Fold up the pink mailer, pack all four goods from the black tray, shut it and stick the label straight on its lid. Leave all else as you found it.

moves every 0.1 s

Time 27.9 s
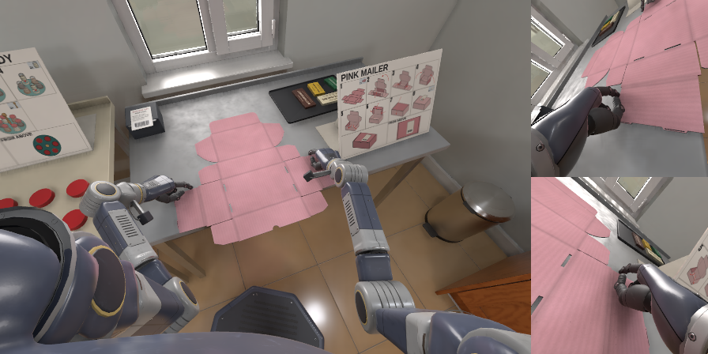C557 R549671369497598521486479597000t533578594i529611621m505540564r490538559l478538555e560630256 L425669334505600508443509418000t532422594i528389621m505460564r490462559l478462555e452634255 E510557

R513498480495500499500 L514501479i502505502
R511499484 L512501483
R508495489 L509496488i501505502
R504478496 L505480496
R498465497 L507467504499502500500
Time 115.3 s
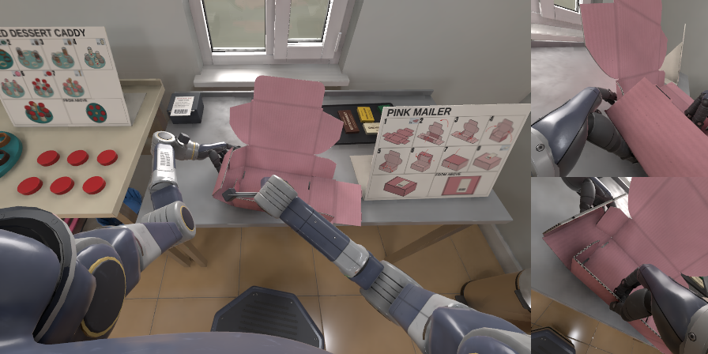C557 R502656326499600490501510600000t516533625i522545623m506544619r490543556l478542551e564628263 L475658362569556453443500418096t515512623i522393623m506394625r490459566l479461559e448622294 E510557

R502512501 L503488489489492498500i504505502
L504491488490490498500i504507502
L504493487491489498500i504509503
L504495485492488497500i503511503
L505496485494489496500i503512504
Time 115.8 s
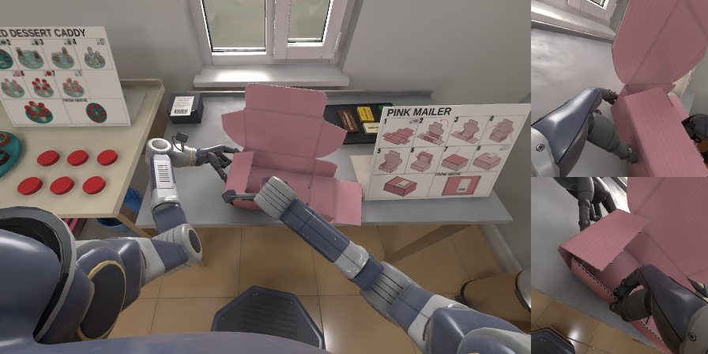C557 R502656326500600491501509600000t517532625i522545623m506544619r490543556l478542551e564628263 L476653356580545460462486409096t513512623i524393623m506392625r490459566l479461559e452628282 E510557

L504498489496494497500t503501500i502514504
Li501515504
Li500514504m501505502
Lt503501500i500513503
Lm501506502
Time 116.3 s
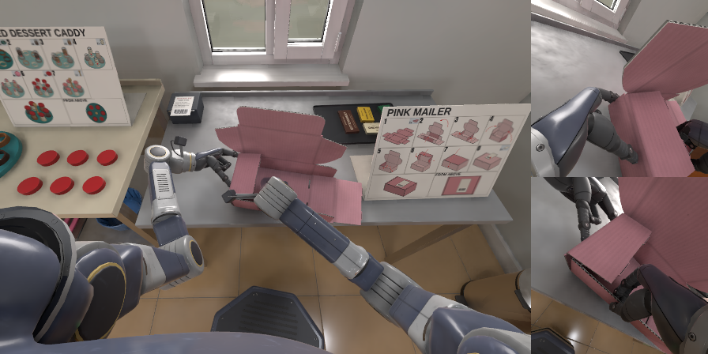C557 R502656326500600491501509600000t516532625i522545623m506544619r490543556l478542551e564628263 L477652354583542464468484407096t514512623i525396625m506391625r490459566l479461559e453630277 E510557

L502502500501503501500i499513503m501506501
L502505508503506504500t503500500
L502506514504509506500m501505500
L503507518504510507500m500501500
L504508519504510507500t502498501i500506501m500498500
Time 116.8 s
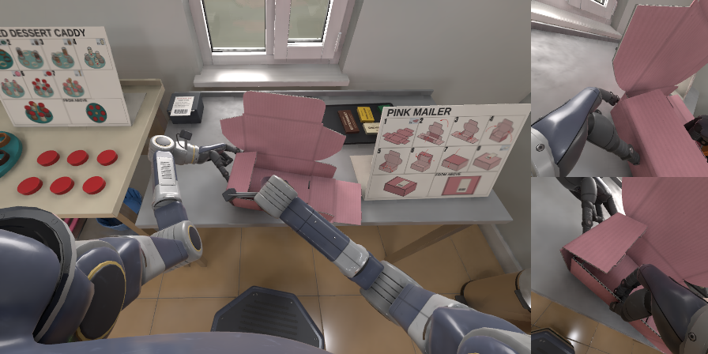C557 R502656327499600491501509600000t516533625i522545623m506544619r490543556l478542551e564628263 L477654360575550457458486410096t517514622i524403627m507397626r490459566l479461559e451626287 E510557

L504507518505510507500t502498501m499497500
L504507518504510507500t501498501i500502500
L506506519502510507500t499498501
R501512498 L505502513501507504500i500499500
L501496499502500497500
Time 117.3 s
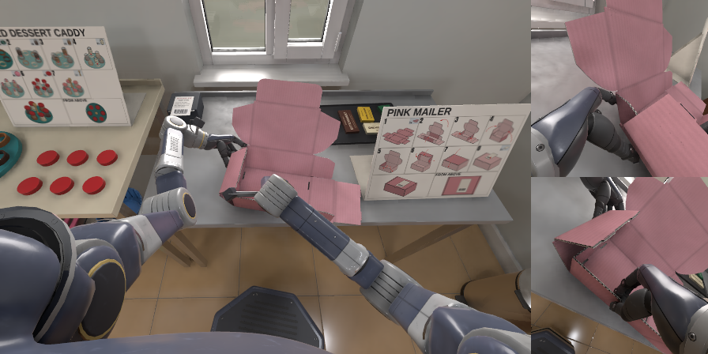C557 R502656327499600490501510600000t516533625i522545623m506544619r490543556l478542551e564628263 L479658369561560448444486418096t516512623i523406627m506394626r490459566l479461559e448616301 E510557

R501512498 L498493488502495493500t500499501i500499500
R501512498 L498494483500492492500t500499500i500498499
L499496482497491492500
R502512500 L500497482495491492500i500500499
L501498482495491493500i500502501
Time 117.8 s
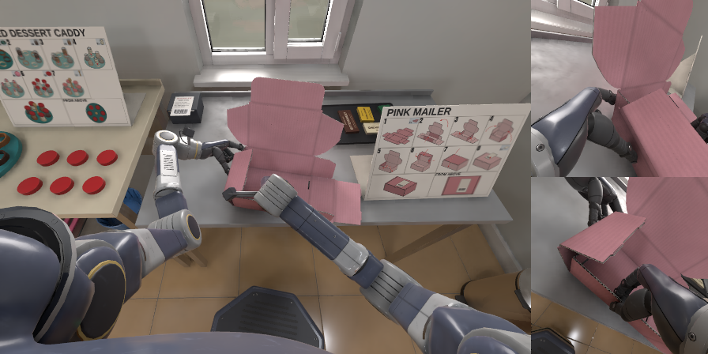C557 R502656327499600490501510600000t516533625i522545623m506544619r490543556l478542551e564628264 L478654362576549457455491411096t513511623i523399625m506394626r490459566l479461559e451625289 E510557

R502513500 L501498481494490495500t503500500i500504501
L501499484495492496500i500507502
L501500491t503501500i500509502
Li500510503
Li500511503
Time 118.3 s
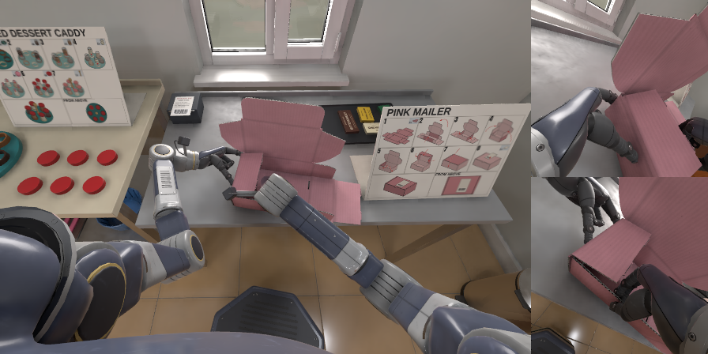C557 R502656327499600490501510600000t516533625i522545623m506544619r490543556l478542551e564628264 L479653357583543463464489407096t515511623i523398625m506394626r490459566l479461559e453629280 E510557

Lt503501499
Lt502502499
Lt502502498
Lt502503498i500507501
Lt501503498
